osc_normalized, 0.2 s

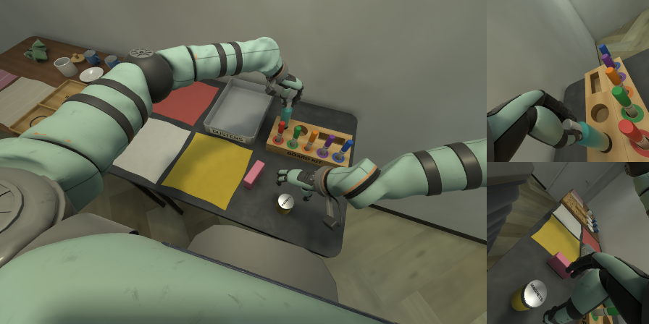R 312 -41 137, 6 -1 -100, 35 94 1, 66, tips 12 0 105, 18 78 105, 3 78 105. L 602 27 164, 0 -2 -100, -52 86 -2, 13, tips 13 -25 105, 17 -50 106, 3 -51 105. Base. Head 17 57. Camera 85 20 639, 47 16 -87, 29 -96 -2

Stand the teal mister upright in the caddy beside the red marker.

[-0.038, 0.017, -0.111, 0.018, 0.070, -0.005, -0.64, 0.000, 0.000, 0.000, 0.000, 0.000, 0.000, 0.000, 0.000, 0.000, 0.000, 0.000, 0.000, 0.000, 0.000, 0.000, 1.00, 0.000, 0.000, 0.000, 0.000, 0.000, 0.000, 0.000, 0.000, 0.000, 0.000, 0.000, 0.000, 0.000, 0.000]
